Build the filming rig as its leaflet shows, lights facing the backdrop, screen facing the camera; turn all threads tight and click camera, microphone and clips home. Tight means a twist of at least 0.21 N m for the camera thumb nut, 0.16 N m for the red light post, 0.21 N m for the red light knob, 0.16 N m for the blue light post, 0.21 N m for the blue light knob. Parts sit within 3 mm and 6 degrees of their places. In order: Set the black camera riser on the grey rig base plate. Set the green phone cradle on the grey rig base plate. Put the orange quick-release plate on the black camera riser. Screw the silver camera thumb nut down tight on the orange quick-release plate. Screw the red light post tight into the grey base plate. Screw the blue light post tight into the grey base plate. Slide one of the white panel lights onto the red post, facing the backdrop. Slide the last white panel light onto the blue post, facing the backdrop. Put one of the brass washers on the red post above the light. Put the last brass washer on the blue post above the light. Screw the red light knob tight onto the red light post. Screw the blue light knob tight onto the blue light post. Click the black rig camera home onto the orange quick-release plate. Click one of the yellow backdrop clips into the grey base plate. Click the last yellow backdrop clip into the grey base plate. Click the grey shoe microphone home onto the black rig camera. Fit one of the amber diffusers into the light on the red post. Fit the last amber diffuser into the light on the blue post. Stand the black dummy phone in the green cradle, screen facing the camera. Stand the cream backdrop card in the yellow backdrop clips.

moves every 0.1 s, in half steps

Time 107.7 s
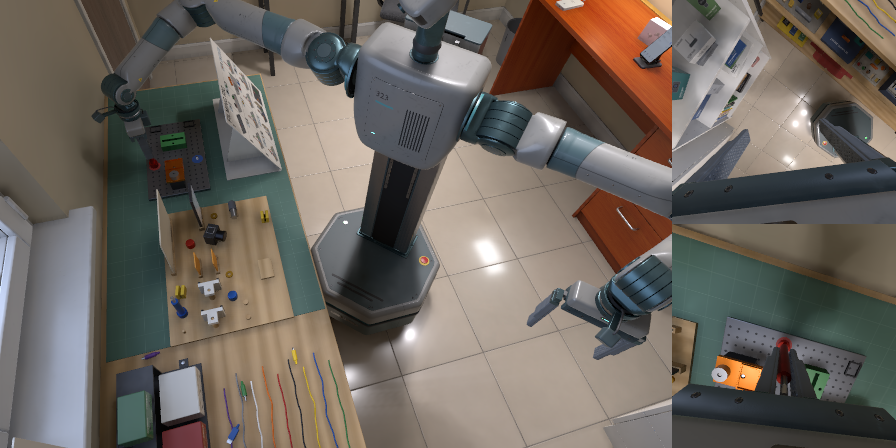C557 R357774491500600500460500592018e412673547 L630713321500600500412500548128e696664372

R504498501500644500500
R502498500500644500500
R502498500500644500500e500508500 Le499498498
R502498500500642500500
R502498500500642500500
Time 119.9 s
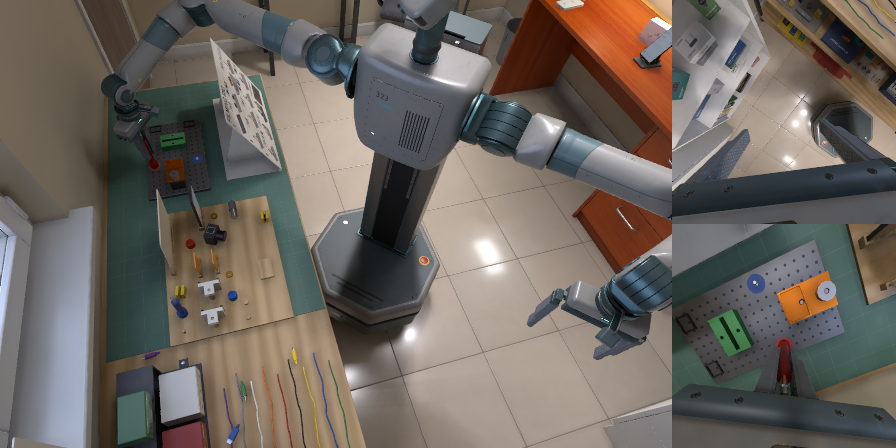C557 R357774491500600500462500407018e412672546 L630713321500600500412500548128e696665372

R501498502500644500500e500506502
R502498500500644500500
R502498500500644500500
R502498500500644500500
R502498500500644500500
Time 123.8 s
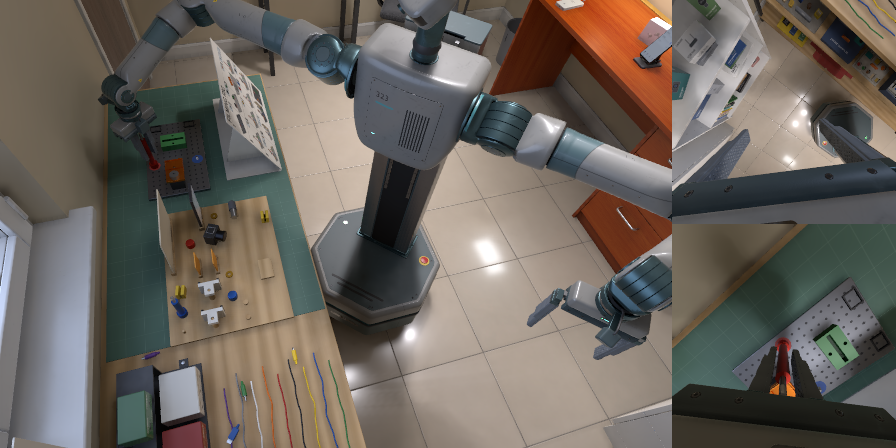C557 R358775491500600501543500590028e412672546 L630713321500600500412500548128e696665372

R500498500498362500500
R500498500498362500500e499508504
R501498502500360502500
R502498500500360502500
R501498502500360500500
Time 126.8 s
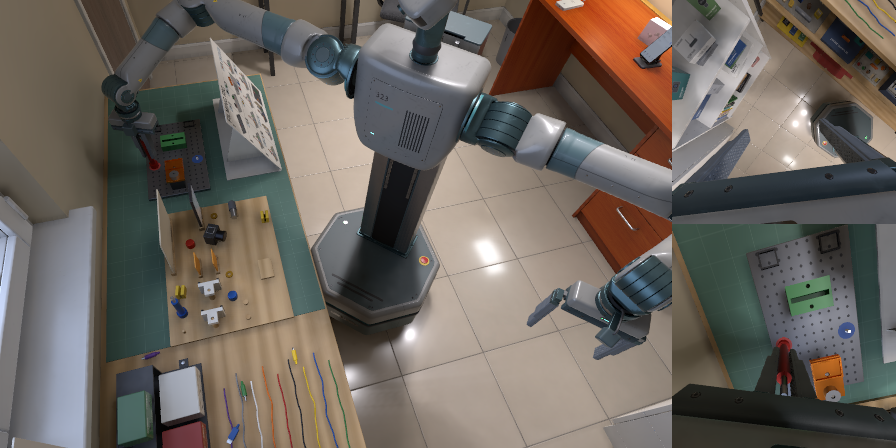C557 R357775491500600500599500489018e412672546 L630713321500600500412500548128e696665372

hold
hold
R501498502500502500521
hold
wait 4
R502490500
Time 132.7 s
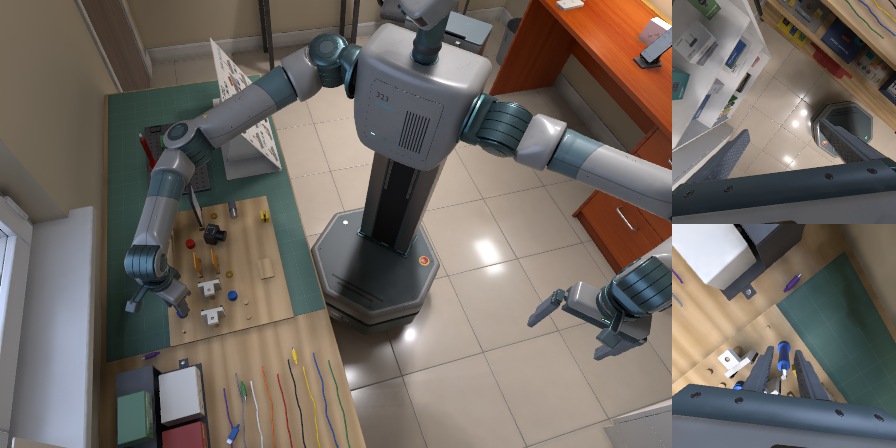C557 R407780358500600500413500549038e415708443 L631713321500600500412500548128e696665372

hold
hold
R500498502
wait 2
R500498502500500500462
hold
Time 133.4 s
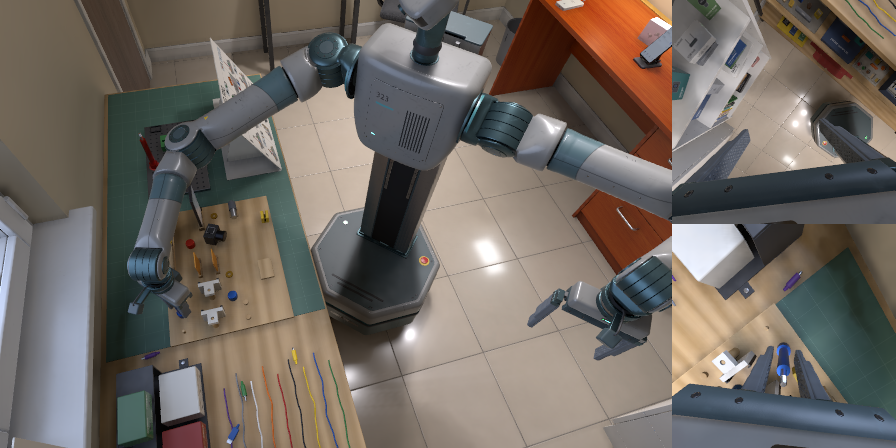C557 R407782359500600500413500549038e416709443 L631713321500600500412500548128e696665372

hold
hold
R500488502
R500472502
R504446511500494500500
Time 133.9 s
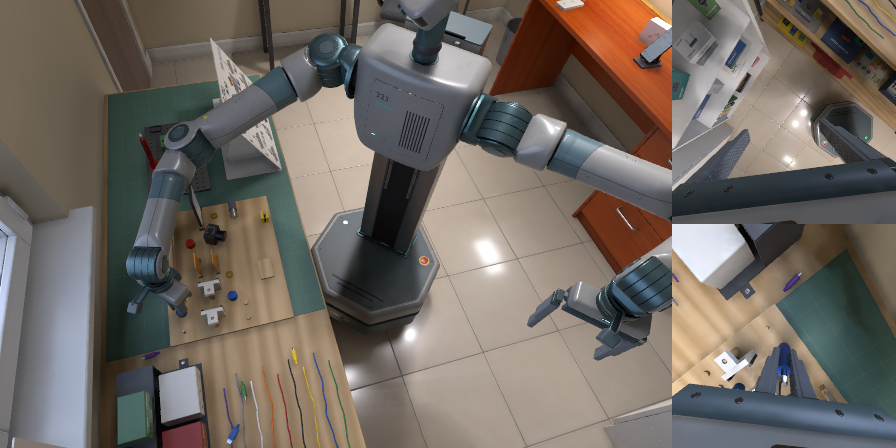C557 R407781359500600500413500549017e416708443 L631713321500600500412500548128e696665372

R510422529500486500500
R522410556500472500500
R533414588500456500500
R543428615500442498500
R547446632500434498500
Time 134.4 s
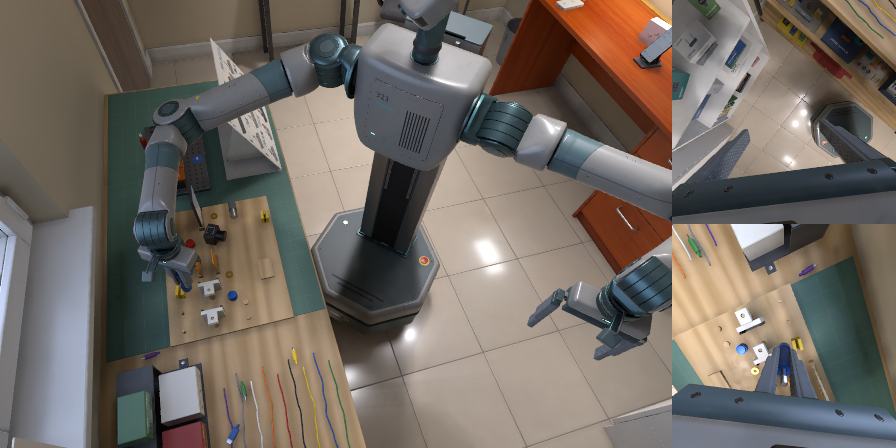C557 R413763373499600499403499523017e407702456 L631713321500600500412500548128e696665372

R549462641503428497500
R545476646503424497500
R541484649502422499500
R536488650502422499500
R530492653502420499500
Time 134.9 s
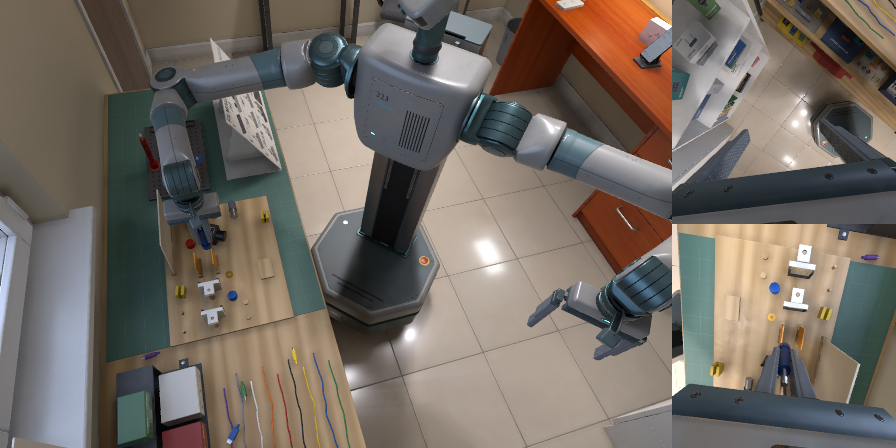C557 R422759404499600499405499468017e400697484 L630713321500600500412500548128e696665372

R521492653502418499500
R511494655502416499500
R498494654502416499500
R488494653502416499500
R476494653502416499500
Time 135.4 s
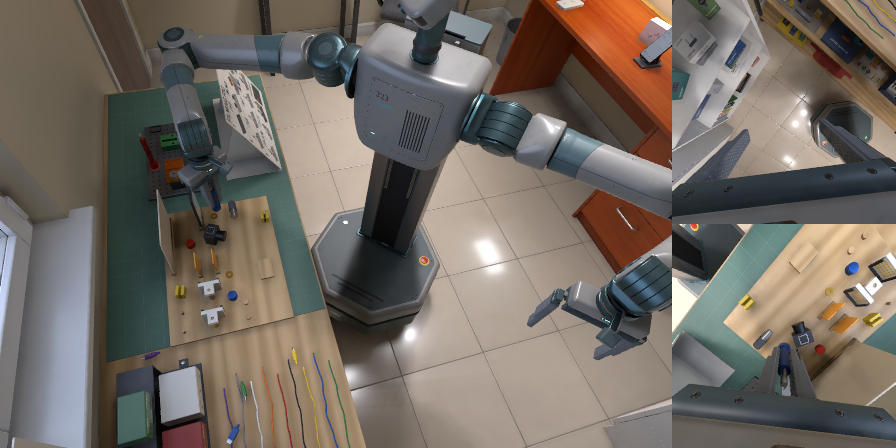C557 R424758433499600499436499423017e401689515 L630713321500600500412500548128e696665372

R466494650502416499500
R455494646502418499500
R446494641502420500500
R438494639502420500500e567424627
R431498636500420500500e573428618
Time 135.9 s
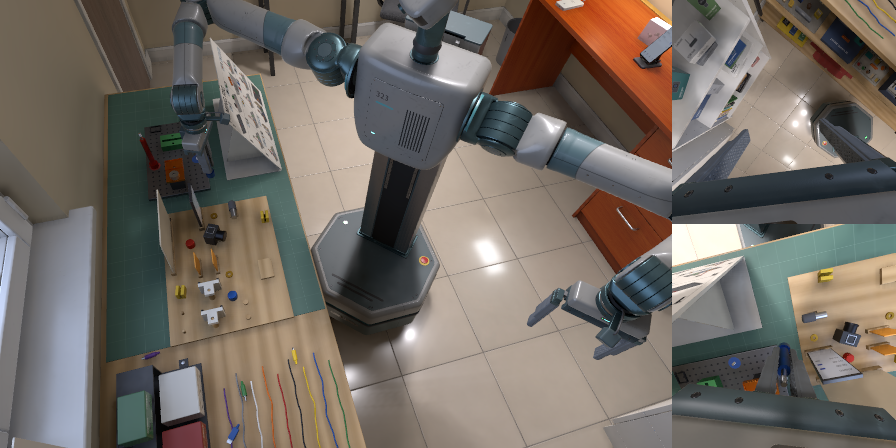C557 R413757467500600500498500400017e412672547 L630713321500600500412500548128e696665372

R425504632500422500500e571438599
R422516628500424500500
R421528625500426500500
R426544614501432502500
R434560597501442502500
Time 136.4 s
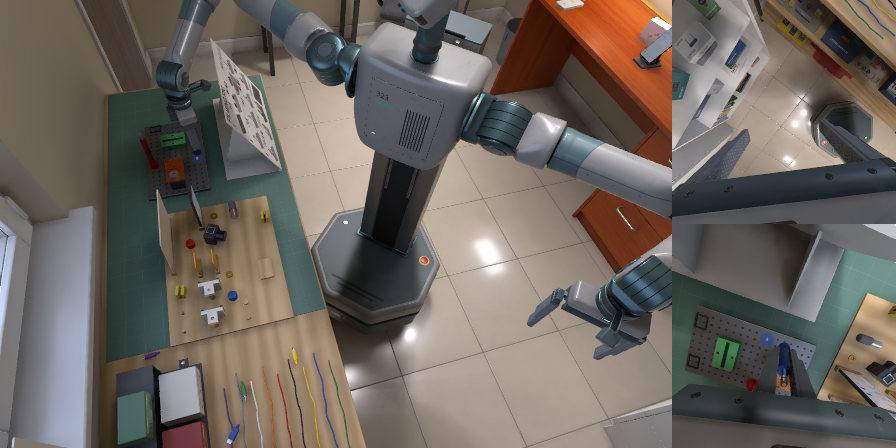C557 R398761491501600500545499411017e426660564 L630713321500600500412500548128e696664372

R450568570501456502500
R469566544501474502500
R485550521500486502500
R496528509
hold
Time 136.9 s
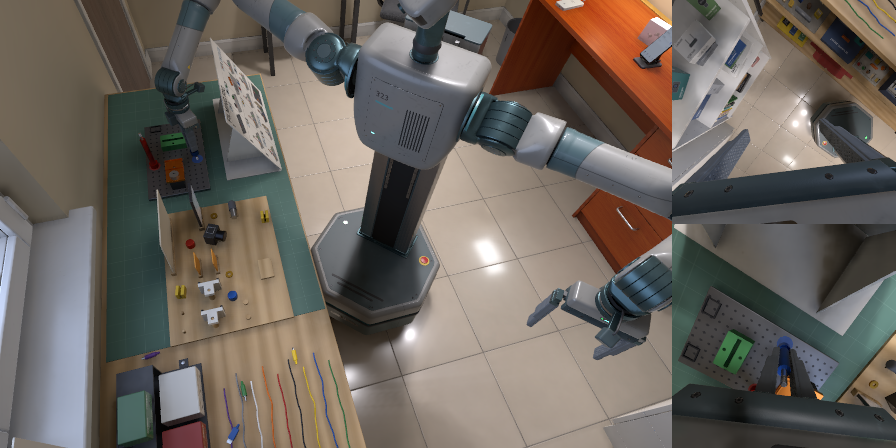C557 R391774501500600500563500422017e425660563 L630713321500600500412500548128e696664372

hold
hold
hold
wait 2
R502498499
Re500506500
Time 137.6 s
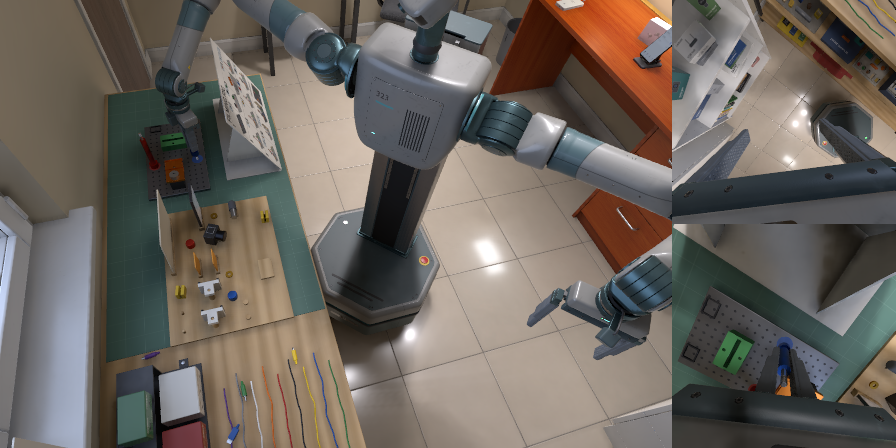C557 R392774501500600500563500422017e425660563 L630713321500600500412500548128e696664372

R502496499
hold
R502496500
hold
hold
R503510503
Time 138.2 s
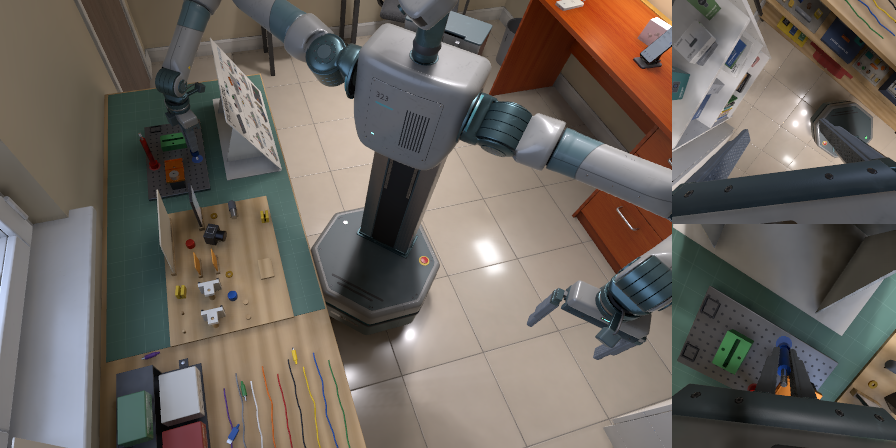C557 R392774500500600500563500422017e425661564 L630713321500600500412500548128e695665372

R505520505
R503524505500502500500
R501520502
R502518500
R502516500
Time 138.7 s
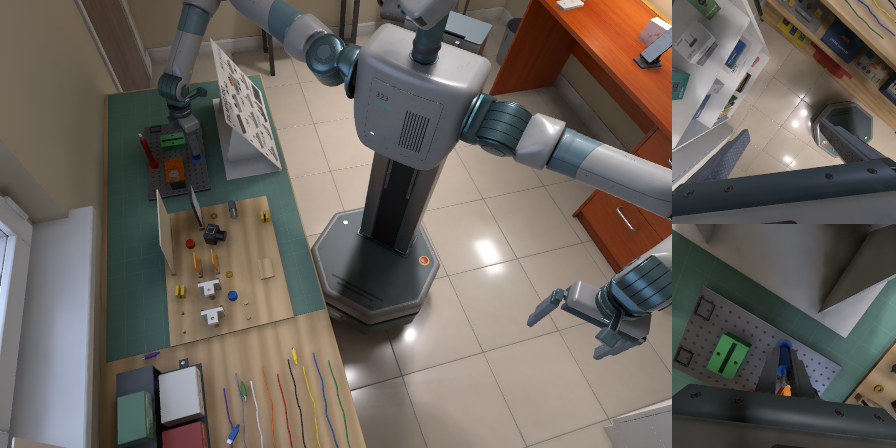C557 R392779501500600500562500422017e424662562 L630713321500600500412500548128e695665372

R501512502
hold
hold
hold
hold
R502504500500546500500
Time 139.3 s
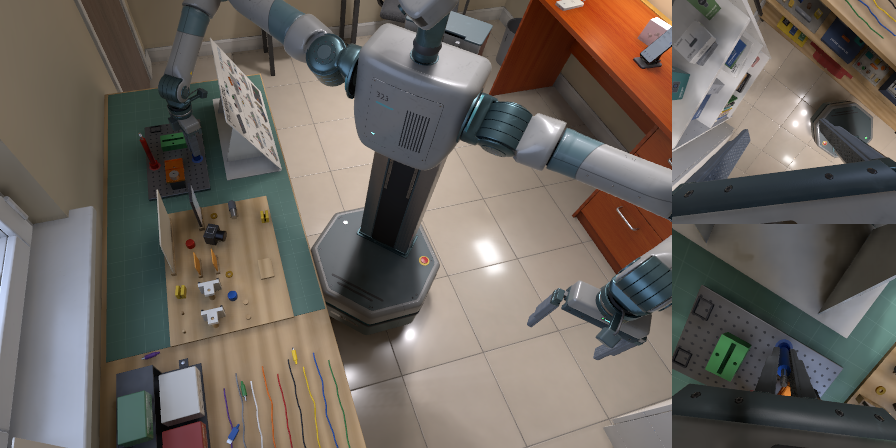C557 R392779501500600500562500422017e424662562 L630713321500600500412500548128e695665372

R502504500500594500500e500508502
R502504500500630500500
R502504500500640500500
R502502500500642500500e500508502
R502502500500644500500
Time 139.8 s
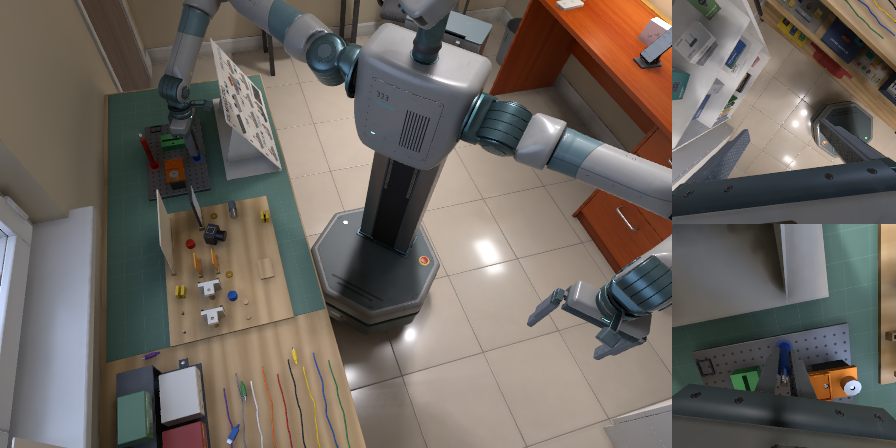C557 R392779501500600500484500401017e424663562 L630713321500600500412500548128e695664372

R502502500500644500500
R502502500500644500500
R502502500500644500500e500508500
R502502500500644500500
R502502500500644500500
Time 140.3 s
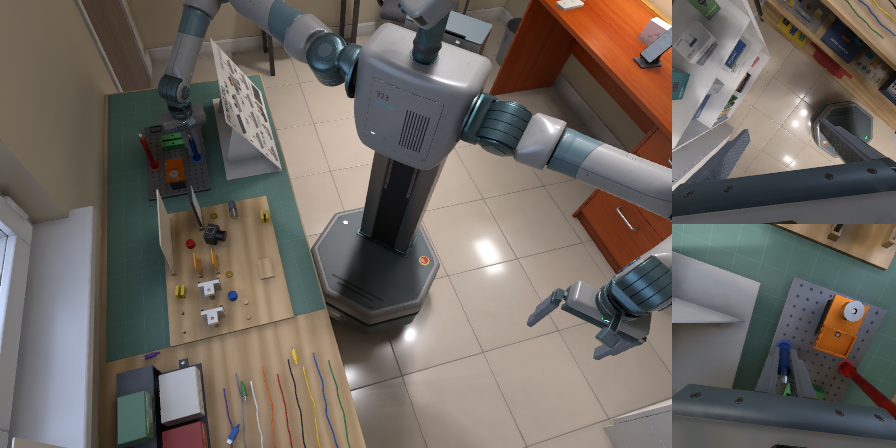C557 R392779501500600500410500456017e424664563 L630713321500600500412500548128e695665372

R502502500500644500500e500508502
R500502500500644500500
R500502500500644500500
R500502500500644500500
R500502500500644500500e500508500
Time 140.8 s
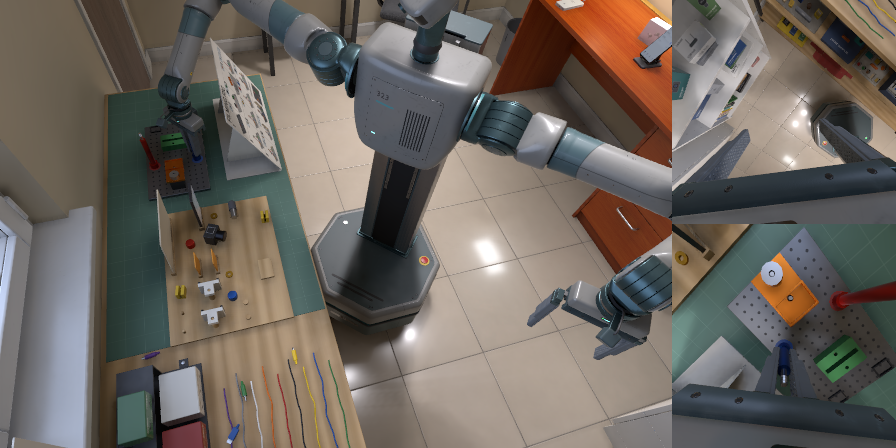C557 R392780501500600500424500565017e424665563 L630713321500600500412500548128e696664372

R500502500500644500500
R500502500500644500500
R500502502500644500500e500506502
R500502502500644500500
R500502502500644500500
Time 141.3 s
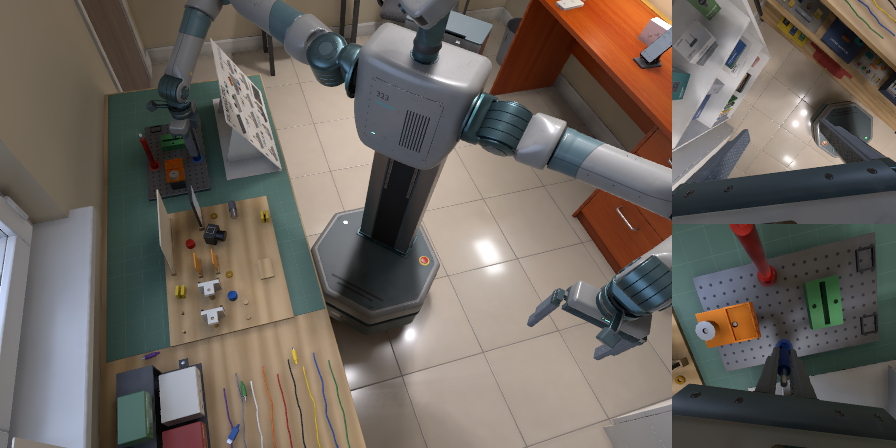C557 R392780501500600500519500598017e425666564 L630713321500600500412500548128e696664372

R500502502500644500500e501506502
R500502502500644500500
R501502502500644500500
R501502502500642500500e501508502
R501502502500634500500
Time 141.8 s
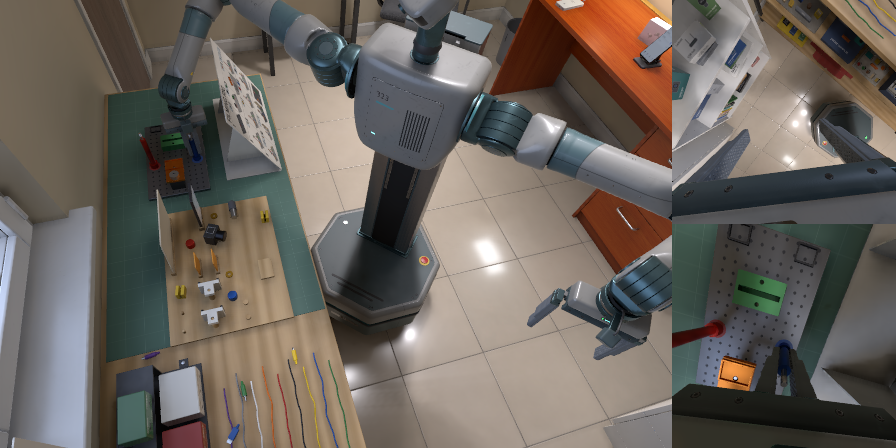C557 R392780501500600500591500541017e425666564 L630713321500600500412500548128e696664372

R501500502500596500500
R501500502500552500500
hold
hold
hold
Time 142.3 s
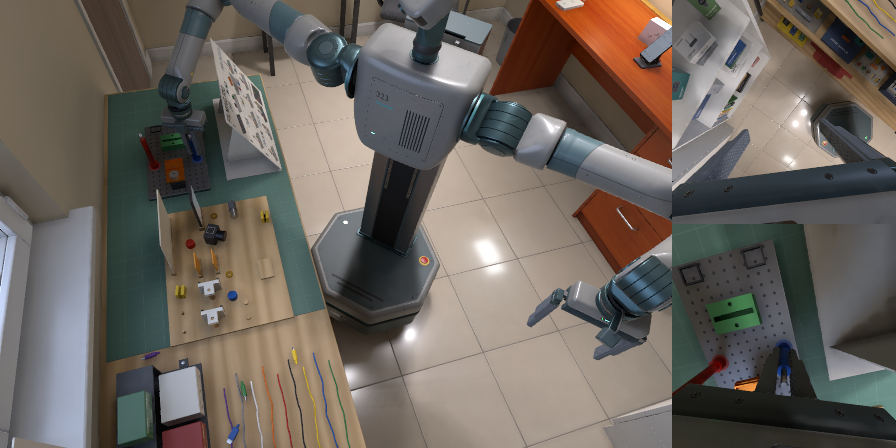C557 R392780501500600500599500489017e425667564 L630713321500600500412500548128e696664372

hold
R501500502500454500510
R502500500500406500500
R500500500500370500500e497500497
R500498500500360500500
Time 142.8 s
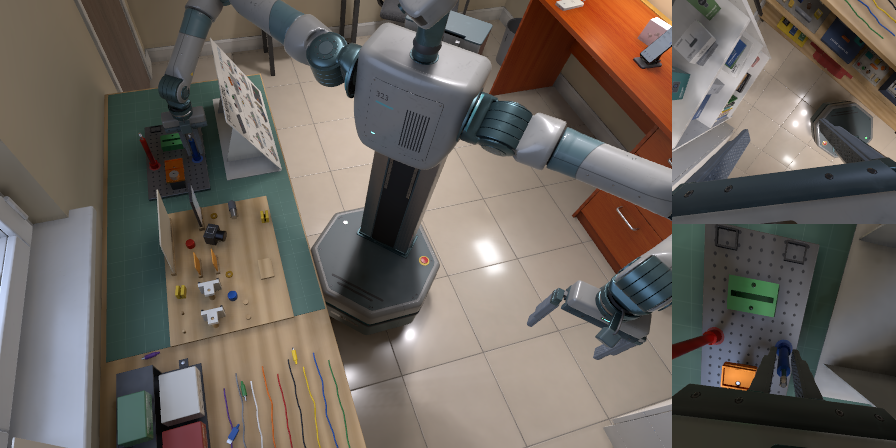C557 R392780501500600500595500531027e425666564 L630713321500600500412500548128e696664372

R500498500500358500500
R502498500500356500500
R502498500500356500500e500498500
R501498502500356500500
R500498502500358500500
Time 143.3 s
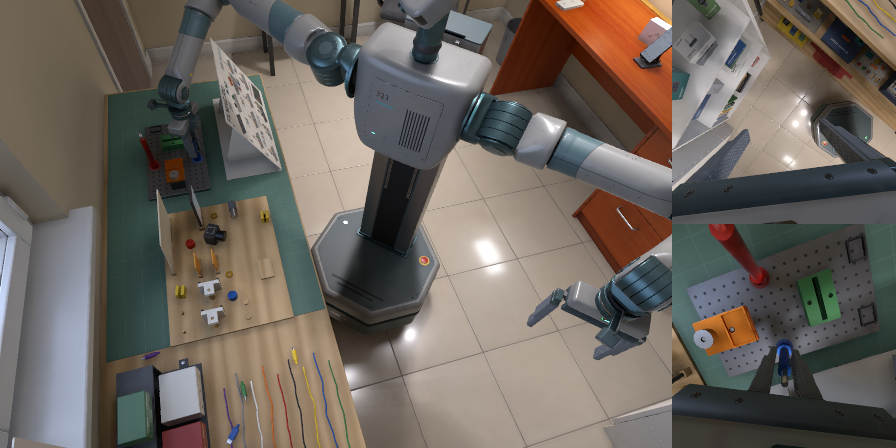C557 R392780501500600500509500600027e424666564 L630713321500600500412500548128e696664372

R500498502500358500500
R500498500498356500500e500498500
R501498502500356500500
R502498500498356500500
R501498502500358500500
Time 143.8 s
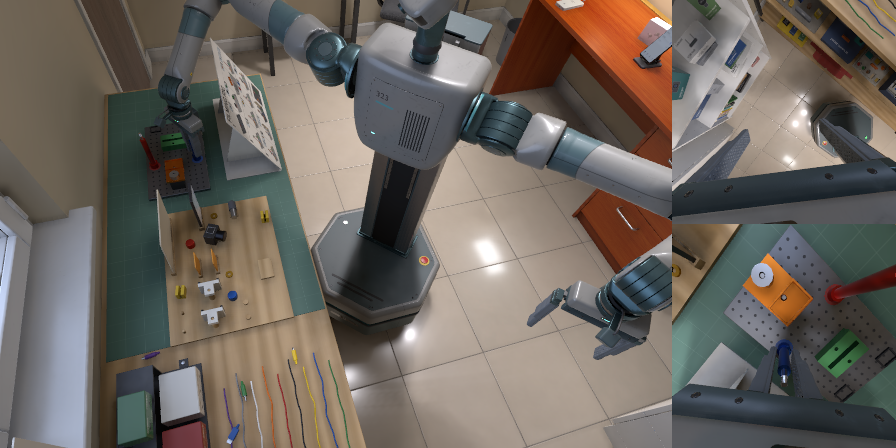C557 R392780501500600500424500565027e424665563 L630713321500600500412500548128e696664372

R500498500500358500500e499498498
R500498500500358500500
R502500500500356500500
R501498502500356500500e500498500
R501498502500356500500
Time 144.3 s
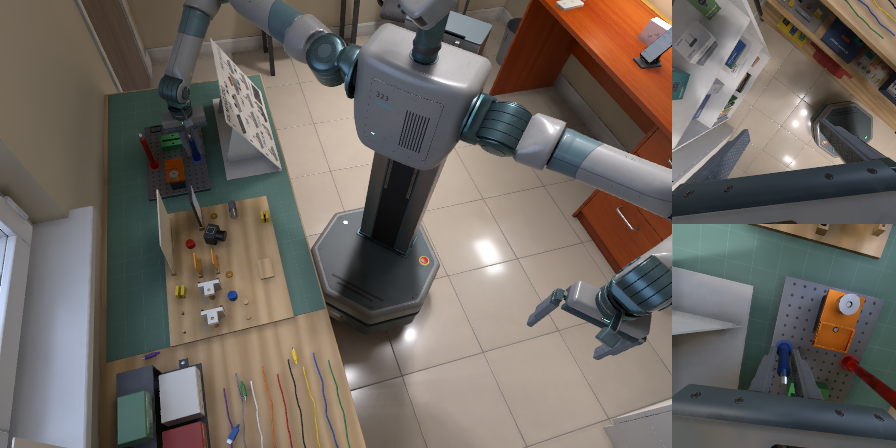C557 R392780500500600500410500456027e424664562 L630713321500600500412500548128e695665372

R501498502500356500500
R502500500500358498500
R502500500500358498500e497502497
R500500500500358500500
R500498502500356500500
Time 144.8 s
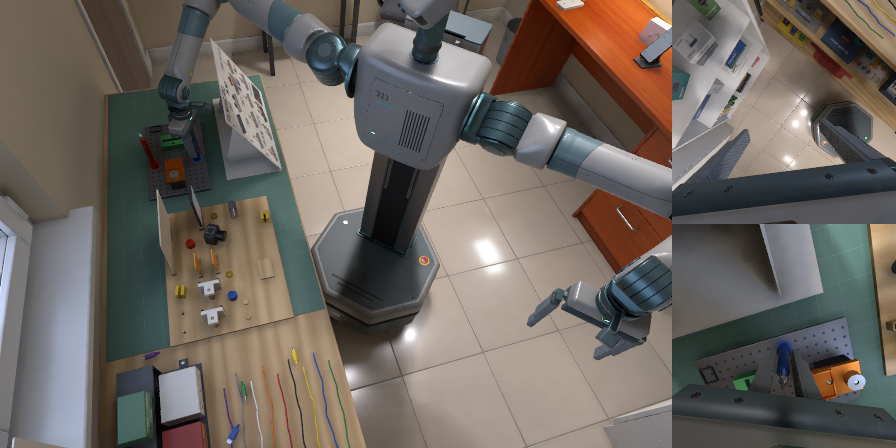C557 R392780500500600500494500400027e424663562 L630713321500600500412500548128e696664372

R501498502500356500500
R501498502500356500500e499496498
R502498500500358500500
R500498500500390500500
R501498502500436500500
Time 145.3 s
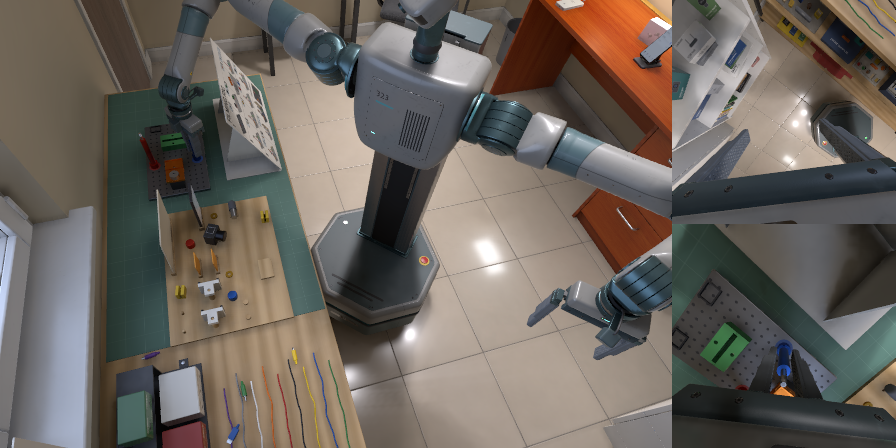C557 R392780500500600500579500439027e423662562 L630713321500600500412500548128e696664372

hold
hold
hold
R500500500
R500500500500514500484
R500500500500556500500e501508502
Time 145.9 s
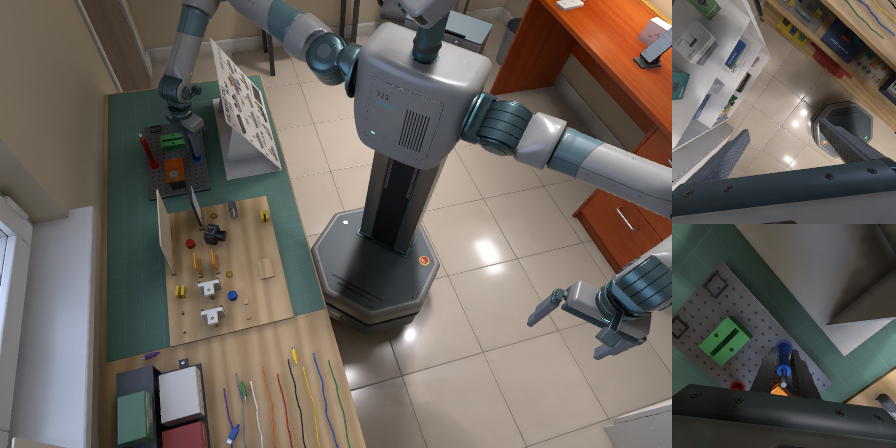C557 R392780501500600500582500443025e423662561 L630713321500600500412500548128e696664372

R502498500500600500500
R502498500500630500500
R502498500500642500500
R502498500500644500500e500506502
R502498500500644500500
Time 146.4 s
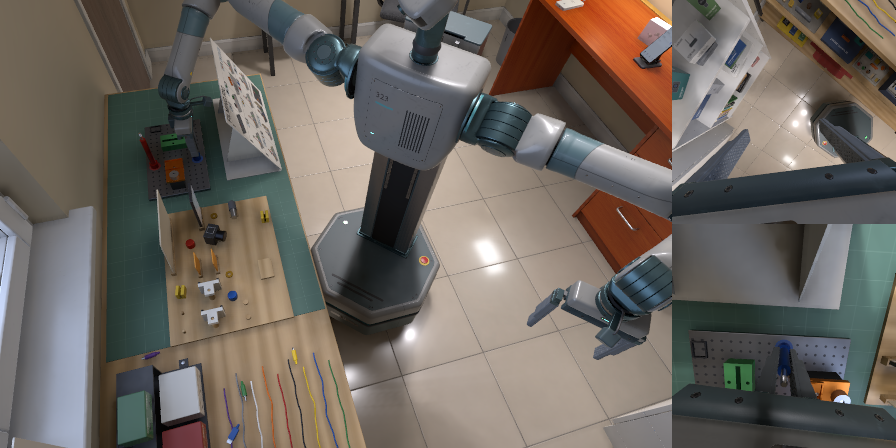C557 R392780501500600500518500402017e424663562 L630713321500600500412500548128e695665372

R502498500500642500500
R502498500500642500500e501506502
R502498500500644500500
R502498500500644500500
R502498500500644500500e500506500
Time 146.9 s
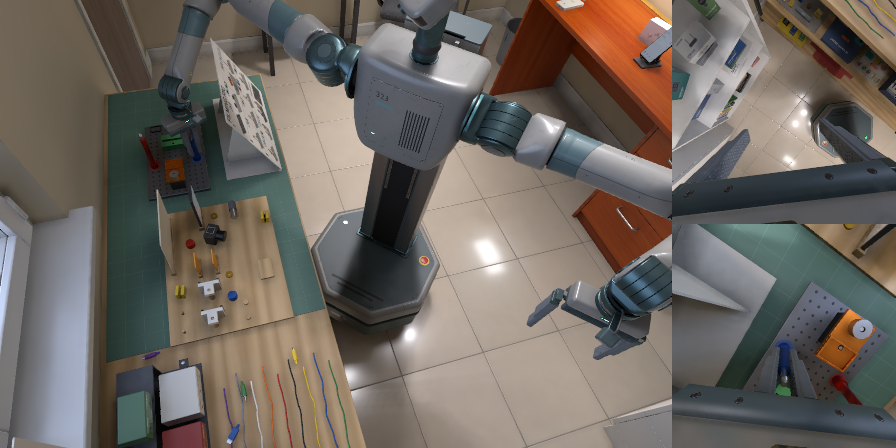C557 R392780501500600500423500436017e424664562 L630713321500600500412500548128e695665372

R502498500500644500500
R502498500500644500500
R502498500500642500500e500504502
R500498500500642500500
R500498500500642500500e501508504
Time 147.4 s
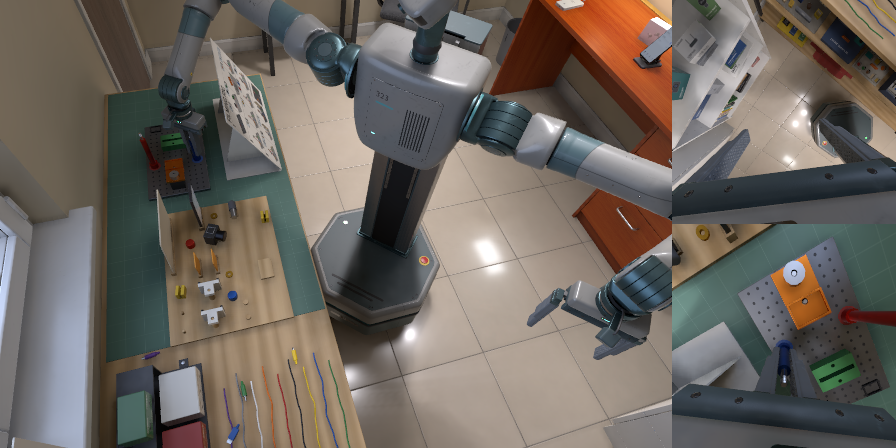C557 R392780501500600500407500536017e424664563 L630713321500600500412500548128e696664372

R500498500500644500500
R500498500500644500500
R500498500500644500500e501506502
R500498500500644500500
R500498500500644500500
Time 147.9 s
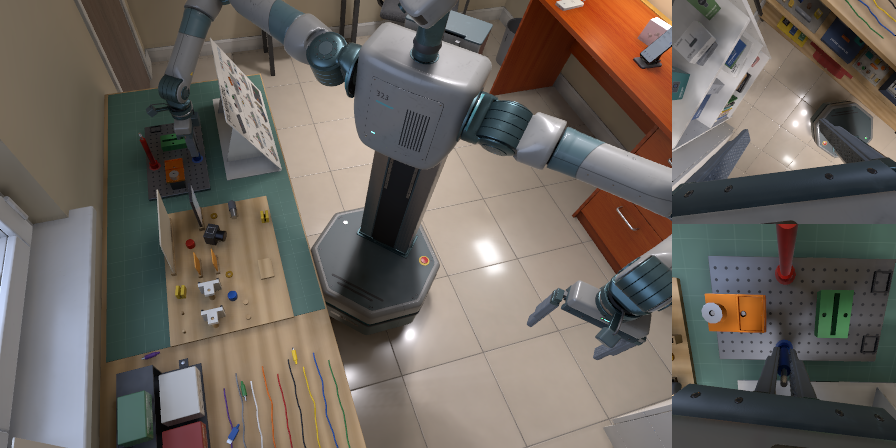C557 R392780501500600500496500600017e424666563 L630713321500600500412500548128e696664372

R500498500500644500500e501506502
R500498500500642500500
R500498500500642500500
R502498500500644500500e500506500
R502498500500644500500
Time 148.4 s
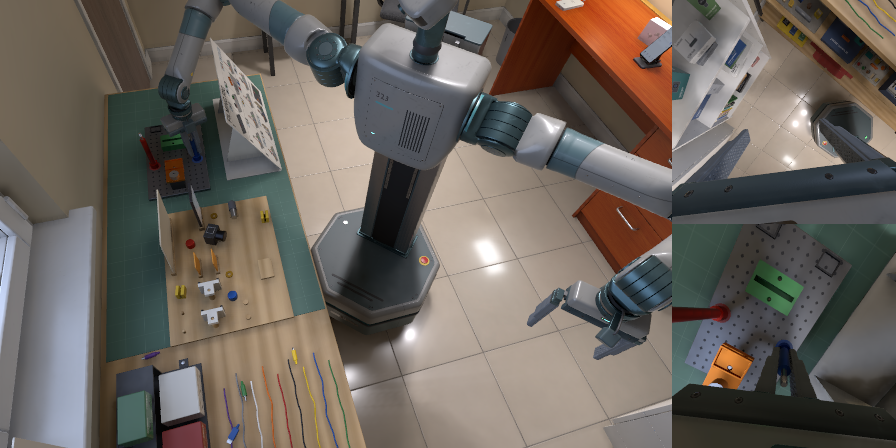C557 R392780501500600500585500552017e425666564 L630713321500600500412500548128e695665372

R502498500500638500500
R502498500500600500500
R502498500500556500500
hold
hold
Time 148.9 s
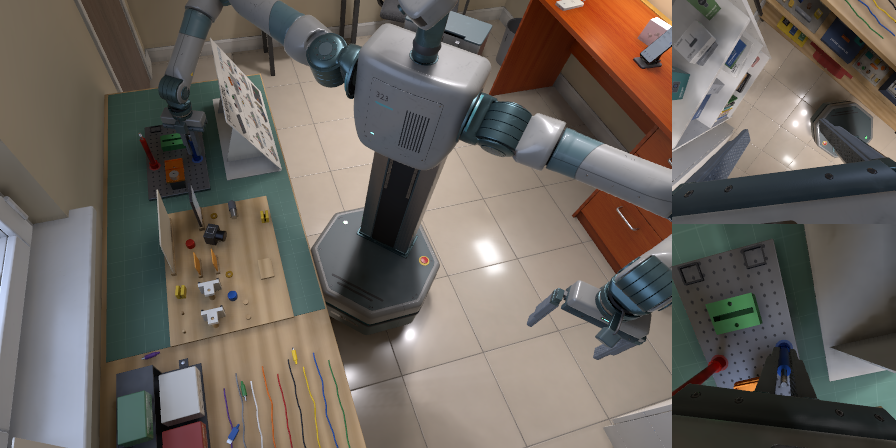C557 R392780501500600500599500490017e425666564 L630713321500600500412500548128e695665372

hold
hold
R502498500500452500510e500506500
R502498500500404500500
R501498502500370500500
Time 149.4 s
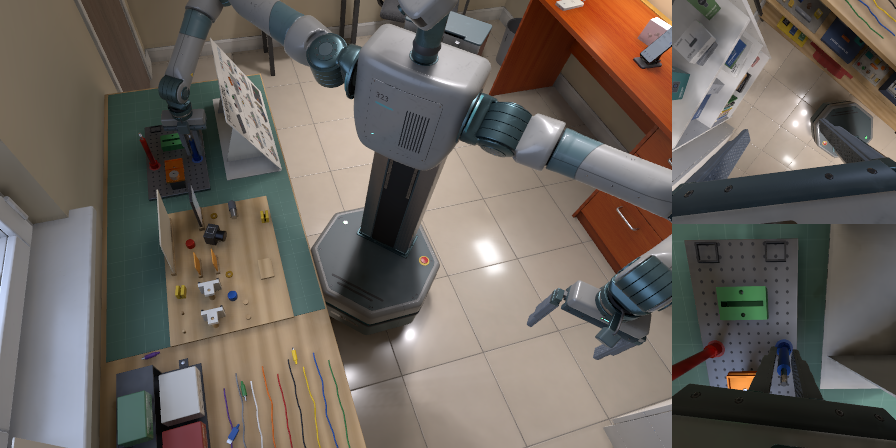C557 R392780500500600500599500512027e425667564 L630713321500600500412500548128e695665372

R500498502500360500500e498500500
R500500502500358500500
R500500502500356500500
R501500502500356500500
R501498502500356500500e500496500
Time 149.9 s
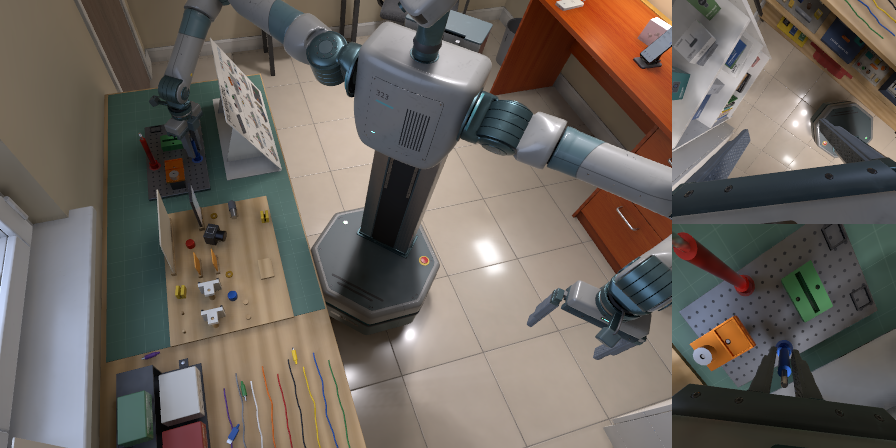C557 R392780500500600500530500596027e424666563 L630713321500600500412500548128e696664372

R502498500500356500500
R501498502500358500500
R501498502500358500500e500500500
R500498500500358500500
R500498500498356500500
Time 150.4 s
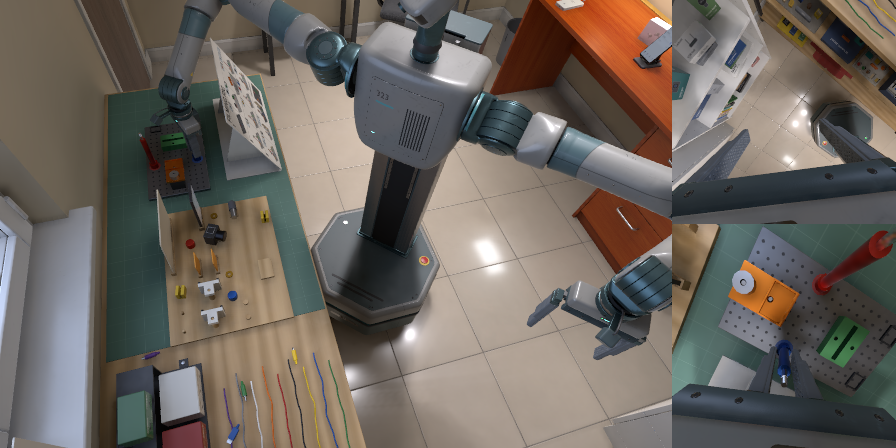C557 R392780501500600500431500573027e424665563 L630713321500600500412500548128e696664372

R502498500500356500500
R501498502500356500500
R501498502500356500500e499496498
R500498500500356500500
R500500500500356500500e500502500
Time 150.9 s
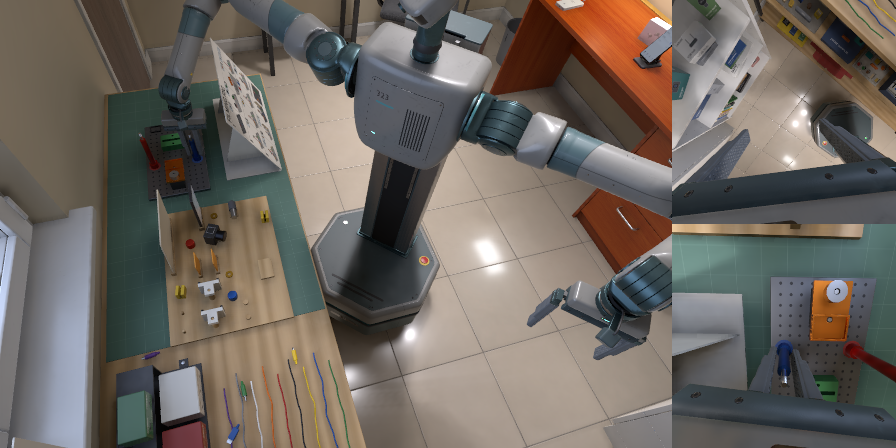C557 R392780500500600500401500485027e424664563 L630713321500600500412500548128e696664372

R501500502500358500500
R501500502500358500500
R501498502500356500500
R502498500500356500500e499500498
R500498500500356500500
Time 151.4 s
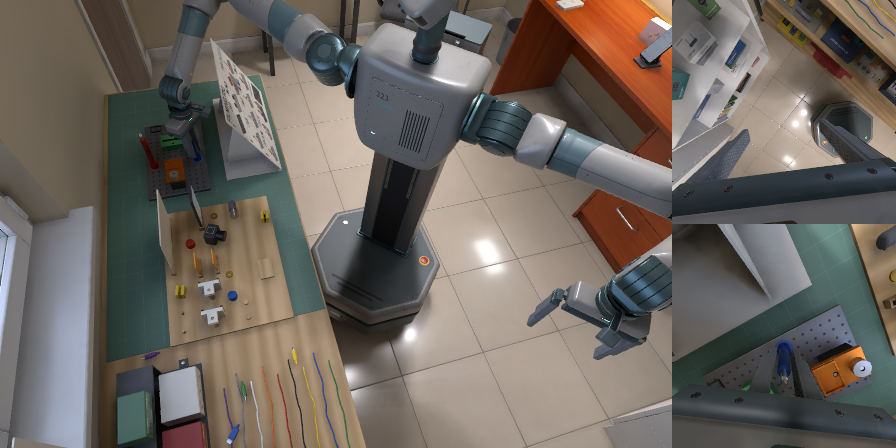C557 R392780500500600500475500403027e424663562 L630713321500600500412500548128e696665372

R502498500500356500500
R501498502500356500500
R501498502502358500500e497500495
R500498502502358500500
R500498500500390500500
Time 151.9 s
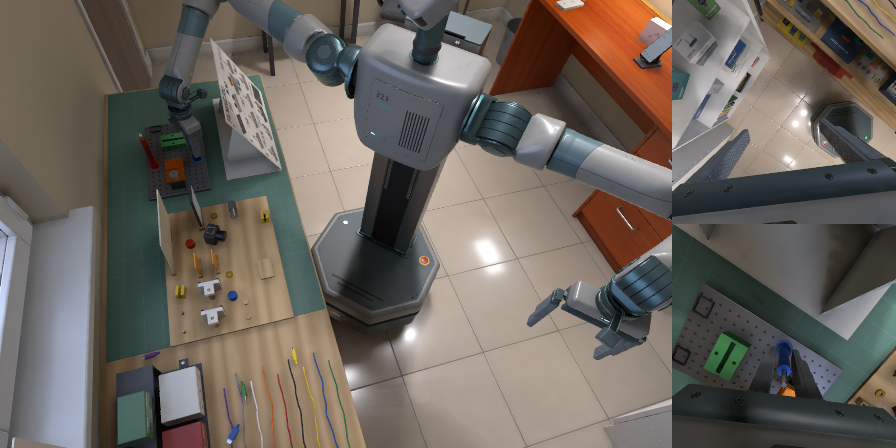C557 R392780501500600500564500423027e423663562 L630713321500600500412500548128e695665372

R502500500500436500500
hold
hold
hold
R501498502500548500484
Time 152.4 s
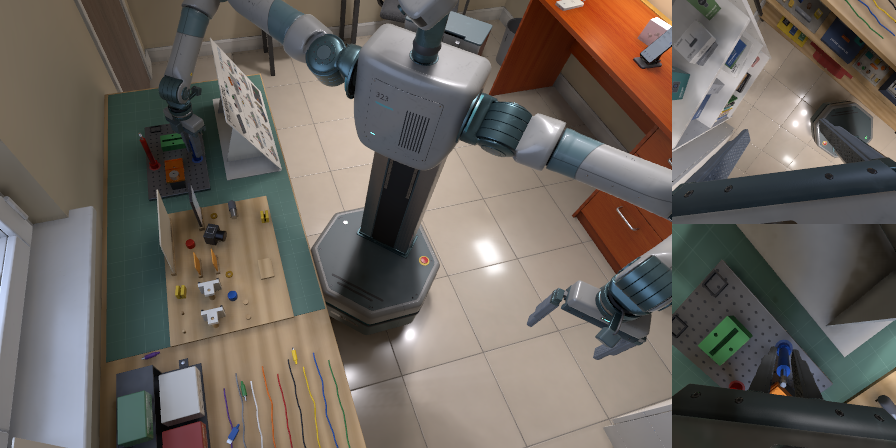C557 R392780500500600500582500443027e423662561 L630713321500600500412500548128e695665372

R501498502500594500500e501506504
R500498502500630500500
R501498502500640500500
R501498502500642500500
R501498502500644500500e503506505
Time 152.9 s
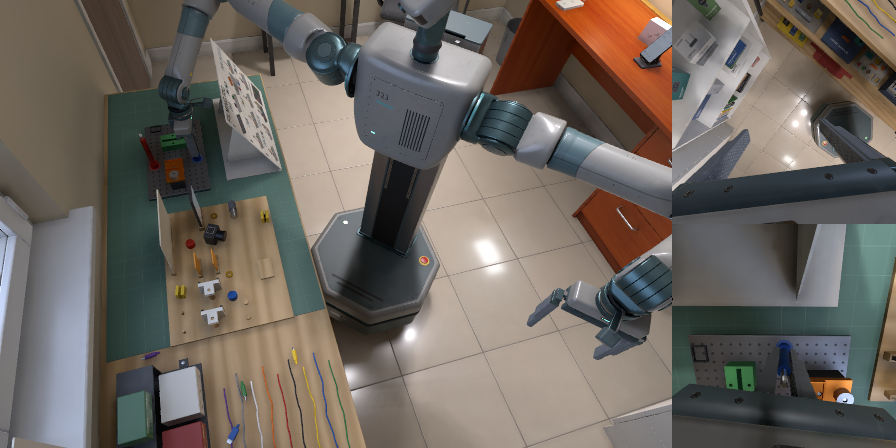C557 R392780501500600500503500400017e423663562 L630713321500600500412500548128e696664372

R501498502500644500500
R501498502500644500500
R502498500500644500500
R502498500500644500500e501506502
R502498500500644500500
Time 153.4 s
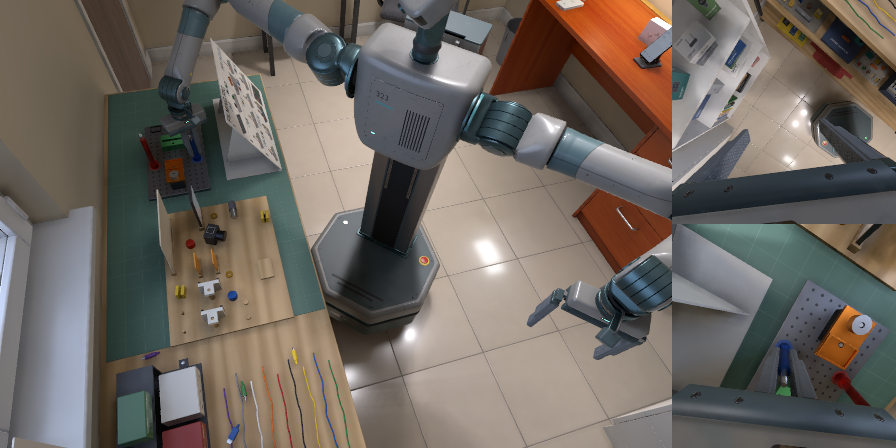C557 R392780501500600500414500449017e424664562 L630713321500600500412500548128e696664372

R500498502500642500500
R501498502500642500500e501506502
R501498502500644500500
R501498502500644500500
R500498502500644500500e500506500
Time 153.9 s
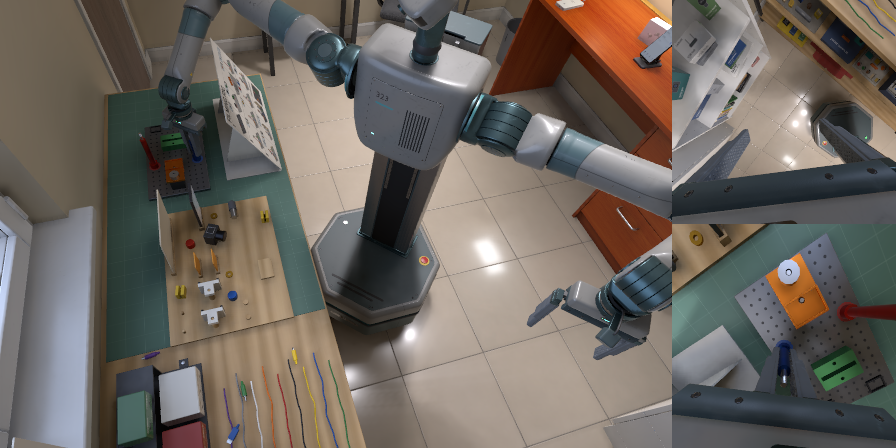C557 R392780501500600500414500550017e424664563 L630713321500600500412500548128e696665372

R500498502500642500500
R500498502500644500500
R500498502500644500500e501508504
R501498502500644500500
R501498502500644500500
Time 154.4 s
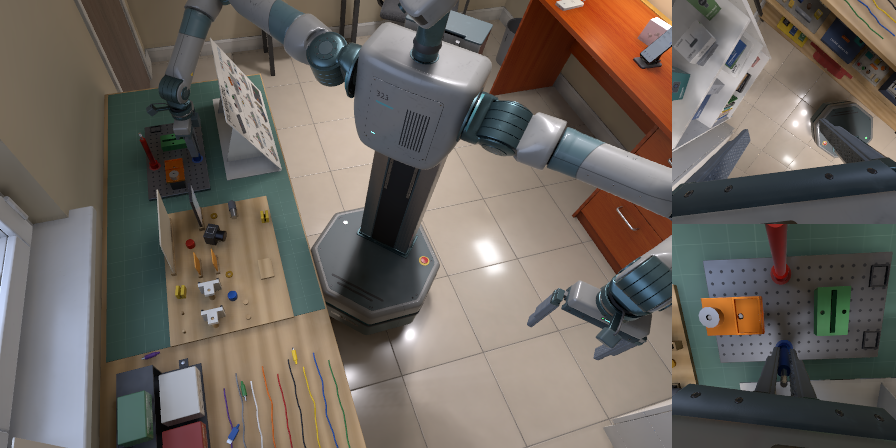C557 R392780501500600500502500600017e424666564 L630713321500600500412500548128e696664372

R501498502500642500500
R501498502500644500500e500508500
R501498502500644500500
R501498502500644500500
R501498502500642500500e500506500
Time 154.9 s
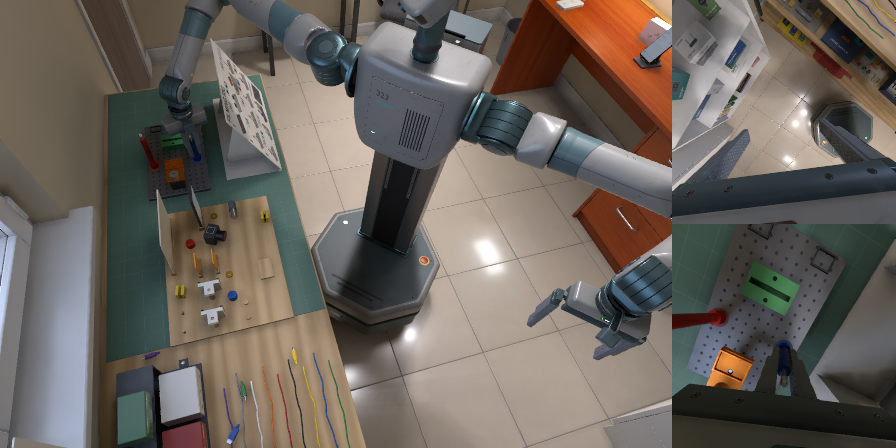C557 R392780501500600500588500547017e425666564 L630713321500600500412500548128e696664372

R501498502500642500500
R501498502500610500500
R501498502500564500500
hold
hold
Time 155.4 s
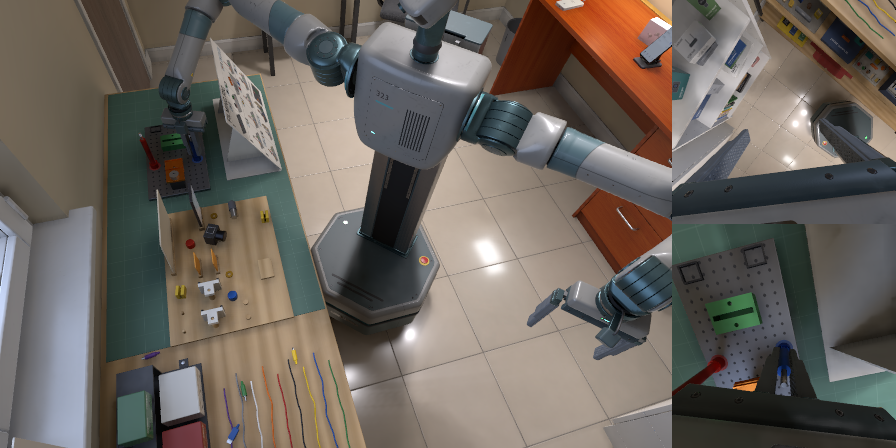C557 R392780501500600500600500490017e425667564 L630713321500600500412500548128e696664372

hold
R501498502500454500510e500502500
R501498502500406500500
R500498500500370500500
R500498500500360500500e497500495
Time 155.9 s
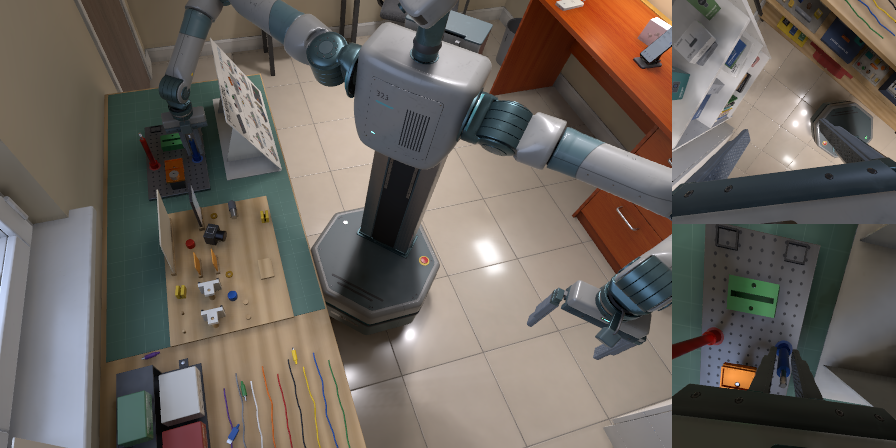C557 R392780501500600500595500532027e425666564 L630713321500600500412500548128e696664372

R500498500500358500500
R502498500500356500500
R502498500500356500500e499498498
R502498500500356500500
R500498500500358500500
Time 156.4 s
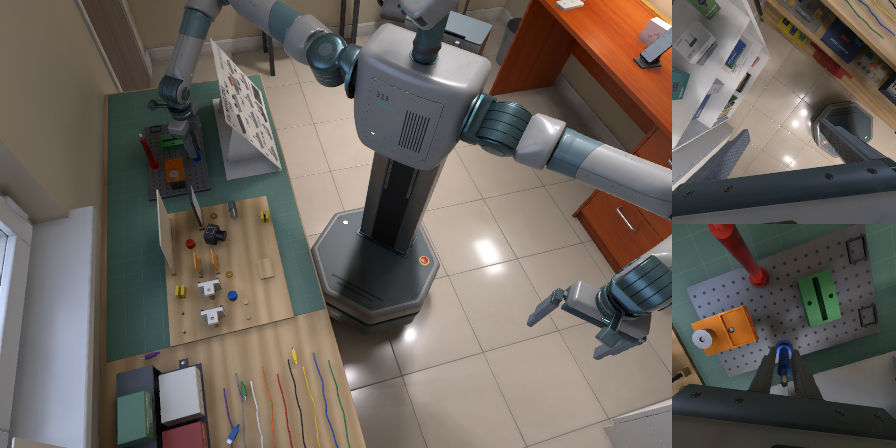C557 R392780501500600500508500600027e424666563 L630713321500600500412500548128e695665372

R500498502500358500500
R500498502500358500500e500498500
R500498500500356500500
R502498500500356500500
R502498500500356500500
